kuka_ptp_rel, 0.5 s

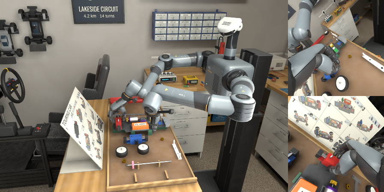R joints 87 22 -91 69 61 -58 75, 706 63 87, -4 0 -100, 100 4 -4, 38, tips 16 19 124, 26 73 125, 6 74 125, -13 42 62. L joints 56 80 -51 103 125 -74 -67, 517 245 136, 0 0 -100, 14 99 0, 3, tips 17 -37 123, 24 -57 125, 6 -57 125, -13 -41 66. Torso joints 663. Base. Camera 670 1166 737, -10 -91 -41, -99 10 1

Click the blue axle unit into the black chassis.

R: PTP_REL {A1 1.25, A2 1.14, A3 0.54, A4 1.34, A5 1.11, A6 -1.00, A7 -0.41}
R: GRIP(37.1)
R: SET_ring({ring_x 0.1, ring_y -0.8, ring_z 1.0})
L: PTP_REL {A1 1.11, A2 -0.95, A3 0.18, A4 -0.83, A5 -0.36, A6 -0.42, A7 1.54}
L: GRIP(26.4)
L: SET_thumb({thumb_x -0.1, thumb_y 14.5, thumb_z -0.6})
L: SET_index({index_x 1.8, index_y -13.7, index_z -0.1})
L: SET_middle({middle_x 0.0, middle_y -14.2, middle_z -0.3})
